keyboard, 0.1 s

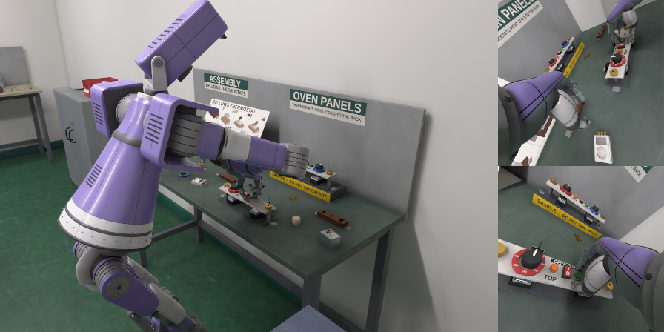R 4 621 1254, 6 100 2, 90 -7 43, 25, tips 15 25 124, 23 65 126, 7 65 125, -10 40 65. L -169 571 1491, 0 100 0, -100 0 8, 35, tips 15 -22 124, 24 -72 125, 6 -72 125, -10 -40 66. Base. Camera 1493, 0 37 93, 100 0 0

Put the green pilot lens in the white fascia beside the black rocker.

R> a1 r11 thumb 0 3 1
